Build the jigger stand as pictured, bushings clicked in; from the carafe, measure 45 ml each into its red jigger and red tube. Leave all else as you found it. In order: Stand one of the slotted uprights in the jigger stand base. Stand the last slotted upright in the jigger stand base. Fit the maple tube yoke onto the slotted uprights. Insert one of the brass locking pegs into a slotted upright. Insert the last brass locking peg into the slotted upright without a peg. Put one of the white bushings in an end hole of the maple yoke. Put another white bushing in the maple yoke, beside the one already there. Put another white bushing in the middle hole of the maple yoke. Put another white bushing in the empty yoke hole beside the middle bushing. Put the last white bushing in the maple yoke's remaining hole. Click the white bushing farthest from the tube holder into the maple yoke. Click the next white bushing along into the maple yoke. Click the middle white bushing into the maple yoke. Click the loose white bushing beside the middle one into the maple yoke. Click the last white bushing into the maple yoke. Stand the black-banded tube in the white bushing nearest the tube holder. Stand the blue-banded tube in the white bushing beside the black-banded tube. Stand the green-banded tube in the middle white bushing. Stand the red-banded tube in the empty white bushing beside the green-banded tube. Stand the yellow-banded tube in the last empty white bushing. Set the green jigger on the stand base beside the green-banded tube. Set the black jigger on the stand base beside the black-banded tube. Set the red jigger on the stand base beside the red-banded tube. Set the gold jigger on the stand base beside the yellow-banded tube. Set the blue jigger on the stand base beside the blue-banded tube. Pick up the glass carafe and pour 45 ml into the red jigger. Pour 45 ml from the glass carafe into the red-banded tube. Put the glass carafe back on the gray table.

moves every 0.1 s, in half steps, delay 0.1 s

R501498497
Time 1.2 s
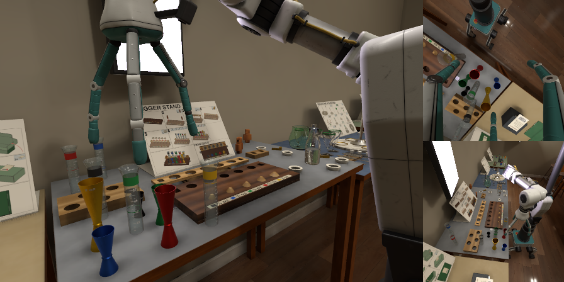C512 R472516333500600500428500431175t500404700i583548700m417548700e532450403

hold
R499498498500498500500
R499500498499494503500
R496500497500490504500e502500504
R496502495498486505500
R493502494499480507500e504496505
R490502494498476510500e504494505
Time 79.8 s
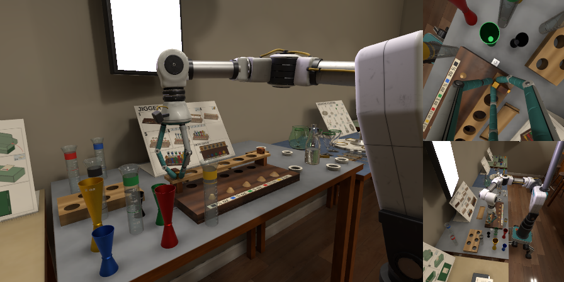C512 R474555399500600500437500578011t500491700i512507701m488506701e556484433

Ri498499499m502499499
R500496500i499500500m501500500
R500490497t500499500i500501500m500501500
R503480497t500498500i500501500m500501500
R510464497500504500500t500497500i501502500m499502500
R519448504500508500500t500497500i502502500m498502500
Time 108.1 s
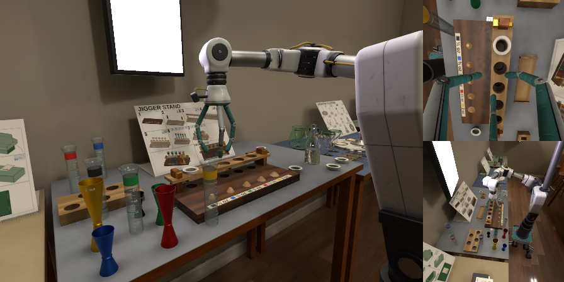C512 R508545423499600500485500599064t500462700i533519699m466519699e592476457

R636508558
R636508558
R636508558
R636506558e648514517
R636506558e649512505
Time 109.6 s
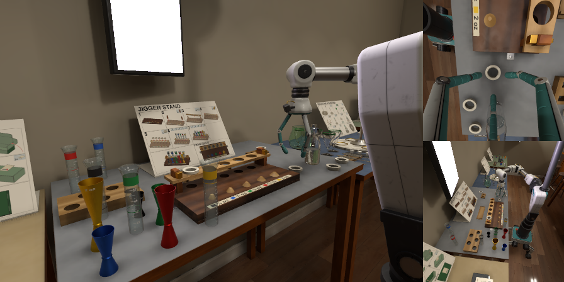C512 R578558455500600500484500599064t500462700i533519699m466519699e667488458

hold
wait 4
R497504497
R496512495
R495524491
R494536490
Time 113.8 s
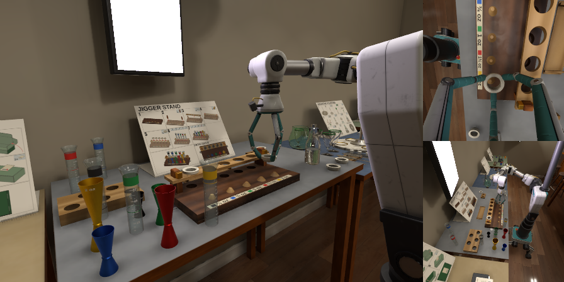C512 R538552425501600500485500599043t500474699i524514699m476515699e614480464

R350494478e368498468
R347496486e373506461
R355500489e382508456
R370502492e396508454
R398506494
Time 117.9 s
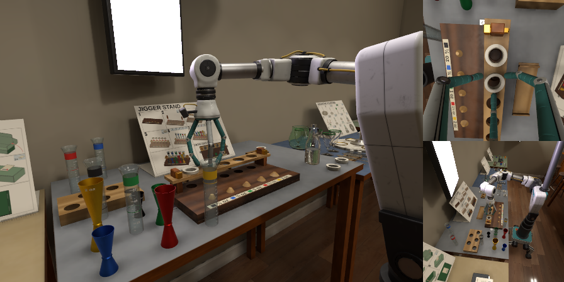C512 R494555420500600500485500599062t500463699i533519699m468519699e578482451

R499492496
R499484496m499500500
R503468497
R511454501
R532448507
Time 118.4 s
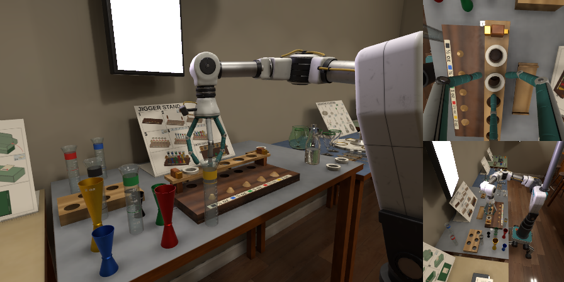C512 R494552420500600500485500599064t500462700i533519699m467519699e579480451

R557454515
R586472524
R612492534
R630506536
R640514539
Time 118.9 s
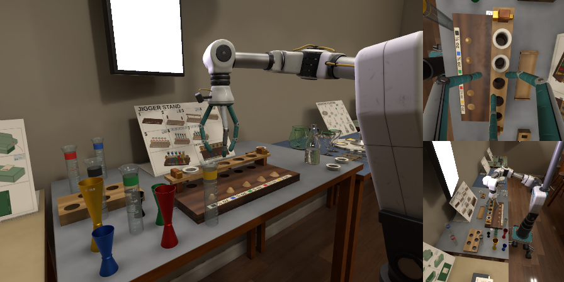C512 R511546425499600500485500599064t500462700i533519699m467519699e597478459

R642516537e639516537
R640516539e644514528
R639516537e646516518
R640516539e650516507
R640516539
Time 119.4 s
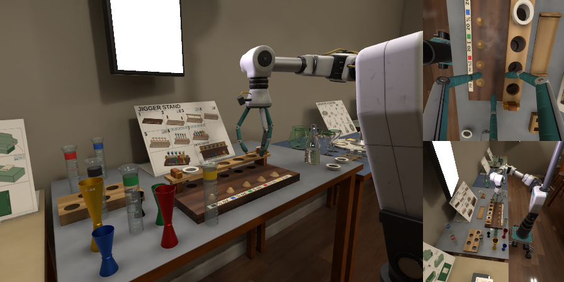C512 R542550434499600500485500599064t500462700i533519699m467519699e629481465

R640516539
R639516537
R639516537
R639514537
R640514539e654526435
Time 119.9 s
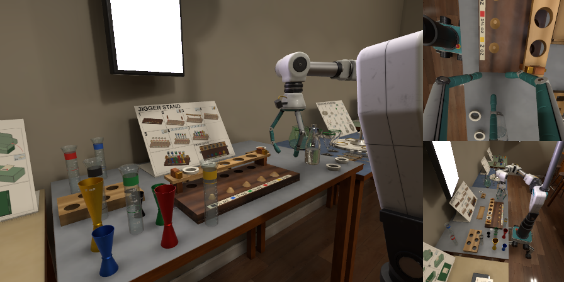C512 R573554444499600500485500599064t500462700i533519699m467519699e664487459

R640516539e651524422
R640516539e642524411
R631514534
R618512531
R592510525
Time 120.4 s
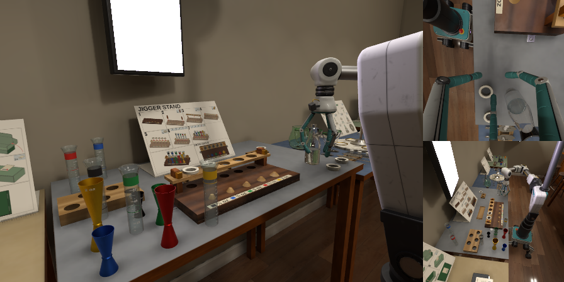C512 R603557452499600500485500599064t500462700i533519699m467519699e694493441

R564506517
R535502507
hold
R503498500
hold
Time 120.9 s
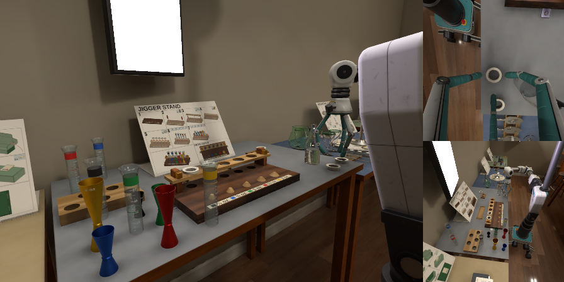C512 R615559456500600500484500599064t500462700i533519699m467519699e700494434

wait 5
R497496497
hold
hold
hold
R497506497
R497516497
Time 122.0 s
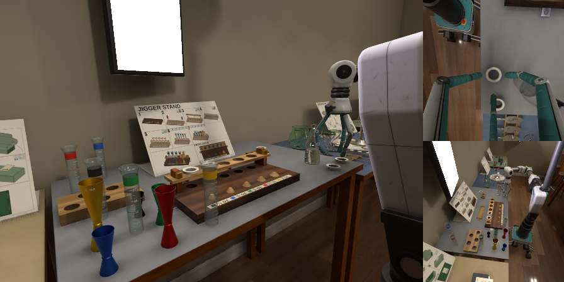C512 R614559456500600500485500599064t500462700i533519699m467519699e700494434

R496536495
R496548495
R495556494
R496552495
R496538495
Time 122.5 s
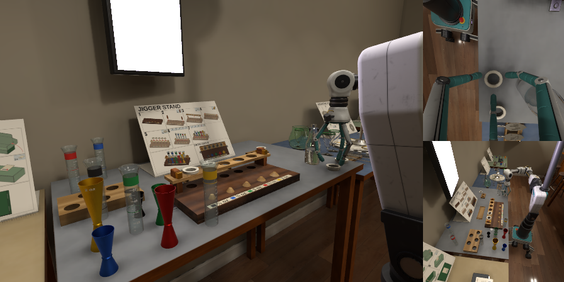C512 R614569455500600500485501599064t500462700i533519699m467519699e700496435

R497522497
hold
hold
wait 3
Rt500506500i496497500m504497500
Rt500511500i491495500m509495500
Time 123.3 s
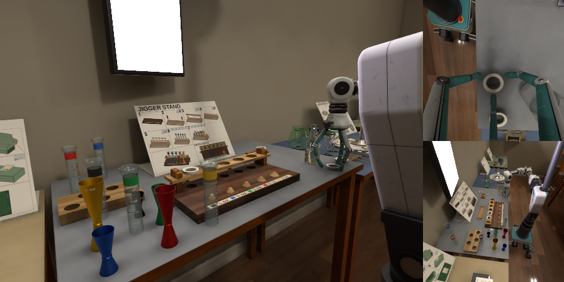C512 R614572455500600500485500599063t500462700i533519699m467519699e700497435

Rt500511500i490494500m510494500
Rt500505500i496498500m504498500
hold
Rt500509497i490494497m510494497
Rt500517495i480488494m520488494
Rt500521494i473484491m527484491
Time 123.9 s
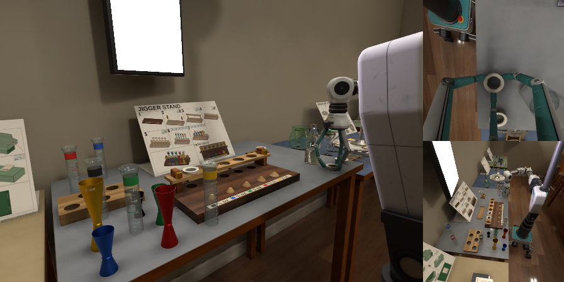C512 R614572455500600500485500599044t500473699i525515699m475515699e700497435

R497494497
R495486497i474485491
R479474494
R458462488
R429452481e445480552
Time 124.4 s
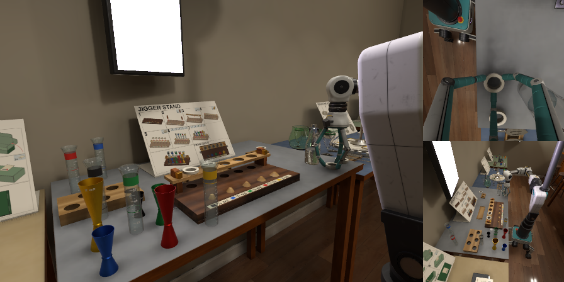C512 R612570455500600500485500599043t500474699i525514699m475515699e697496437

R400450475e419472571
R376448468
R364452466
R358454465
R357454464e360468566
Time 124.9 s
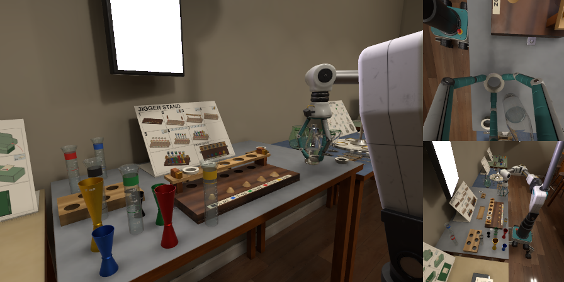C512 R588560450500600500485500599043t500474699i525514699m475515699e673490455

R357456464e355468555
R357462464e355468542
R354472464e354476532
R353480462e352482520
R353488462e352490510
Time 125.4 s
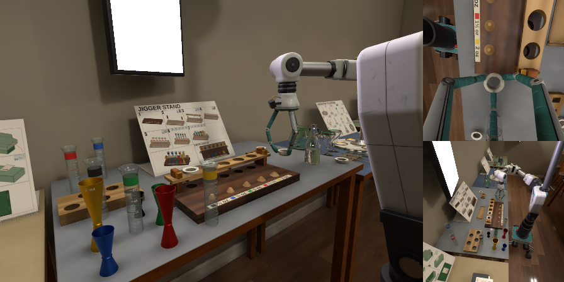C512 R556552442501600500485500599043t500474699i525514699m475515699e638483465

R351494463e352490499
R351496463
R351496463
R362498464
R379502469
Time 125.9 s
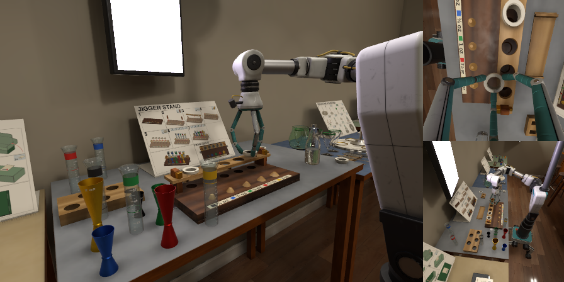C512 R524551435501600499485501599043t500474699i525514699m475515699e604481462

R407506477
R436508483
R465510490
R485508494
hold
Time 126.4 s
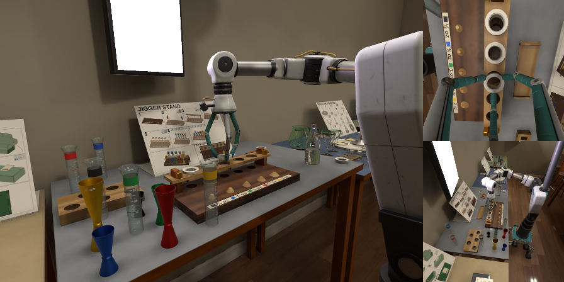C512 R507553431500600500485500599043t500474699i525514699m475515699e592482458

hold
hold
hold
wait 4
R500502494t500519495i473486491m526484491
R499506493
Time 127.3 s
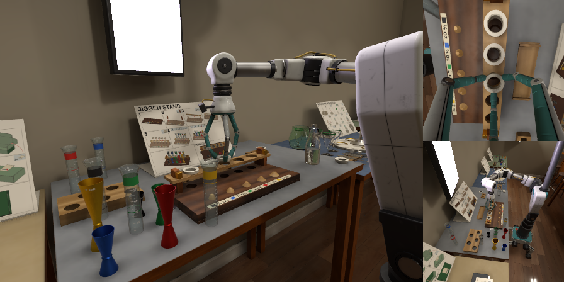C512 R507553431500600500485500599043t500474699i524515699m475515699e592482458

R501510492
R499512493
R500510494
R500508497
hold
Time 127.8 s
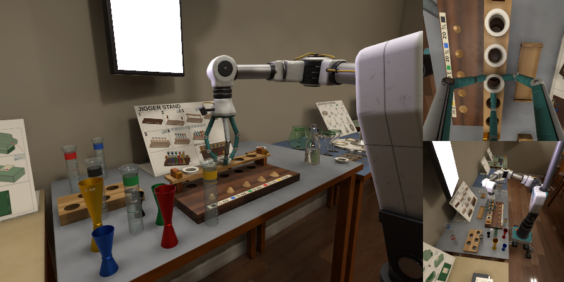C512 R507555430500600500485500599042t500474699i524515699m475514699e592484458

hold
hold
Rt500518495i475484491m527486491
hold
Rt500514497i481488494m521489494
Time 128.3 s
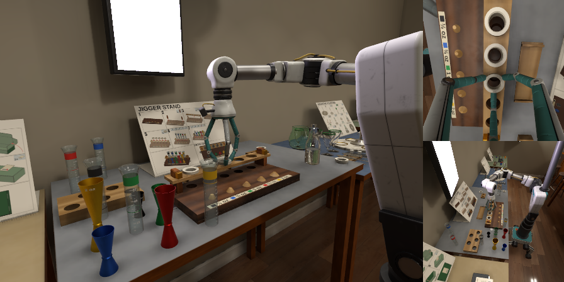C512 R507556430500600500485500599043t500474699i525514699m476515699e592484458

Rt500505499i493497498m507496498
Rt500499500i500501500m499499500
Rt500499500i500501500m498500500
Rt500498500i501501500m498500500
Rt500498500i501501500m498501500
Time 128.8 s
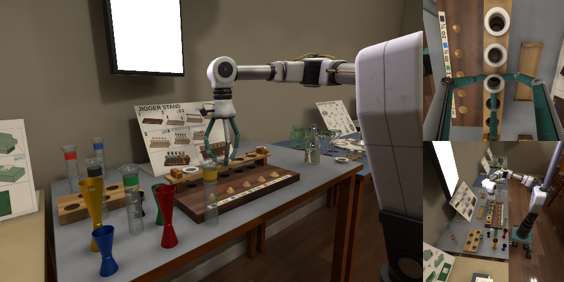C512 R507556430500600500485500599047t500472699i526516699m473516699e592484458

Rt500493500i505503500m496502500
Rt500491500i507503500m494504500
Rm496503500
Rt500496500
Rm499500500
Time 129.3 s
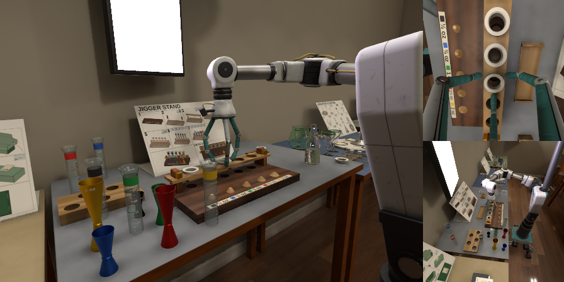C512 R507556430500600500485500599064t500462699i533519699m467519699e592484458

R502490499
R508480501
R528466508
R551458514
R583454527
R606452536e609478526
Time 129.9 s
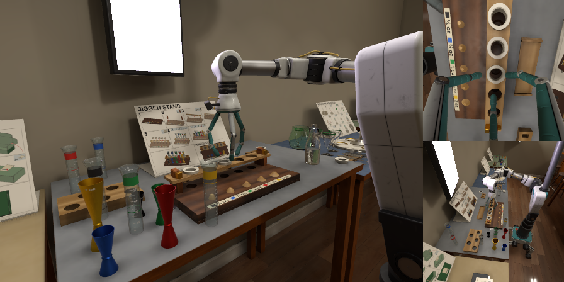C512 R515550433499600500485500599064t500462699i533519699m467519699e600481461

R624452542e628482525
R631454544e636486518
R635456545e640490510
R634456547
R634456547
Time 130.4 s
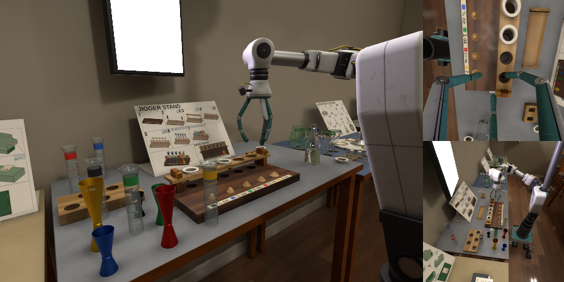C512 R543540443499600500485500599064t500462699i533519699m467519699e630477464

R635456545
R635460545
R635466545e636512469
R637476547e634516460
R638484546e632518451
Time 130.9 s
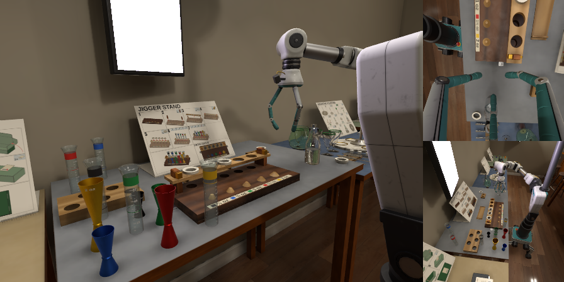C512 R574532454499600500485500599064t500462699i533519699m467519699e661479459

R639490547e628526444
R639496547e625530437
R641496549
R639498547
R639498547
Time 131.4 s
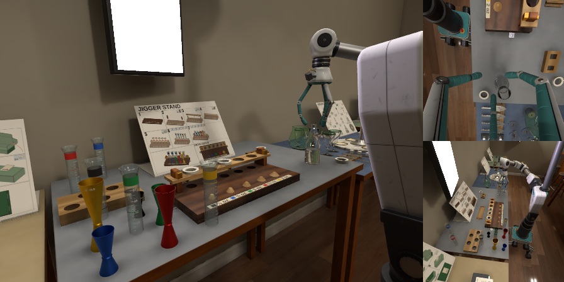C512 R605531466499600500485500599064t500462699i533519699m467519699e687485445

R637500547
R626514543
R609532536
R579562525
R553588516
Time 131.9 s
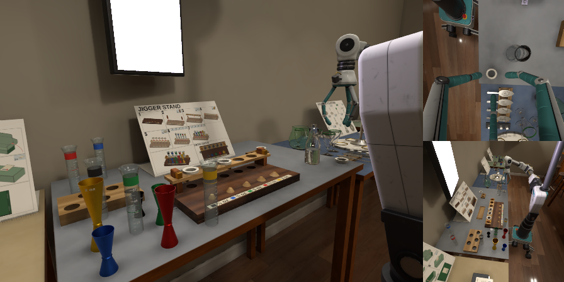C512 R631537475499600499485501599064t500462699i533519699m467519699e703492431

R525604508
R508604501
R500584497
R499558496
R499530496
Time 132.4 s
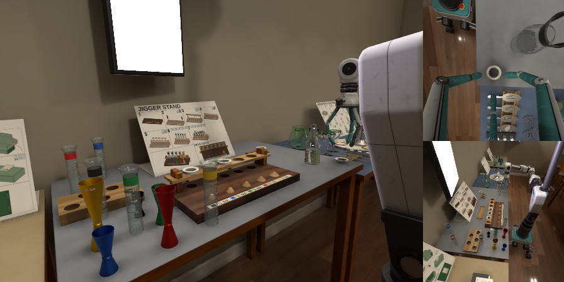C512 R634557476500600499485501599064t500462699i533519699m467519699e707496426

hold
hold
R499498498
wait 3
R497506497
R496516495
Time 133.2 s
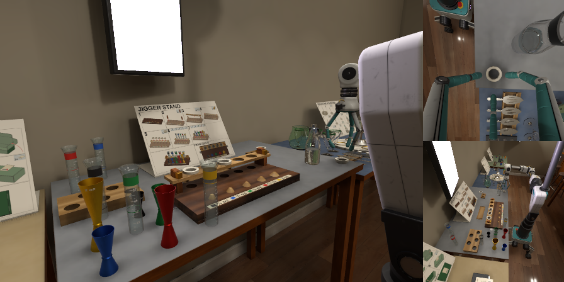C512 R634559476500600500485500599064t500462699i533519699m467519699e707496426

R495534494
R492546494
R493554495
R493550495
R497536497
